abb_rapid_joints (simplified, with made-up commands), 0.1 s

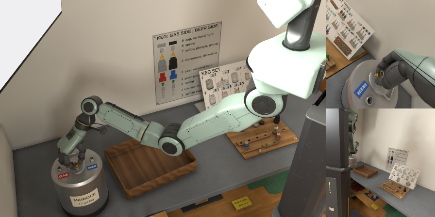R joints -19 40 69 30 -87 -52, 681 332 1036, 0 0 -100, 25 97 0, 12, tips 20 40 149, 31 71 149, 7 72 149, -14 51 68. Torso joints 761. Base. Camera -234 819 2115, 51 -58 -64, -76 -64 -3
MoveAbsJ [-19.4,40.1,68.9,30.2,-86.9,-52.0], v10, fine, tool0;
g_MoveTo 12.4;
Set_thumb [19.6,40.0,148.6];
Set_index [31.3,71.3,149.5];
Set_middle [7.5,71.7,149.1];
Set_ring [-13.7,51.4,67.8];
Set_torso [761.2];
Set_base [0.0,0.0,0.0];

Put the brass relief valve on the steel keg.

MoveAbsJ [-19.9,38.9,71.0,28.4,-85.6,-47.9], v100, fine, tool0;
g_MoveTo 0.4;
Set_thumb [21.5,53.7,144.7];
Set_index [29.9,66.2,147.6];
Set_middle [7.3,67.9,147.9];
Set_ring [-13.6,50.5,68.3];
Set_base [0.2,0.0,0.0];
